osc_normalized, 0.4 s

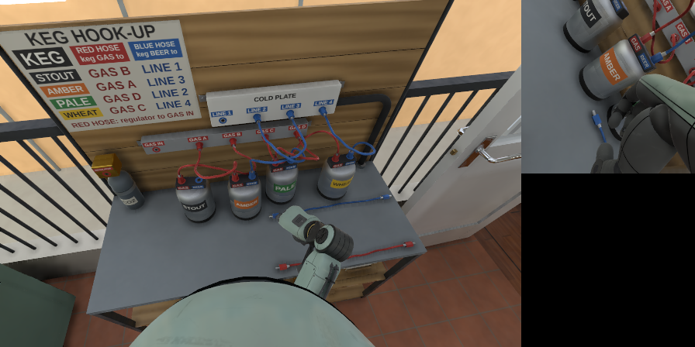R 472 -149 129, 23 -17 -96, 80 60 8, 14, tips 22 33 129, 23 79 130, 8 52 90, -14 49 80. Base. Camera 105 -6 904, 63 -5 -78, -9 -100 0

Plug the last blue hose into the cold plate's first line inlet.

[0.501, 0.140, -0.134, 0.065, 0.132, -0.393, 0.75, 0.000, 0.000, 0.000, 0.000, 0.000, 0.000, 0.000, 0.000, 0.000, 0.000, 0.000, 0.000, 0.000, 0.000, 0.000]
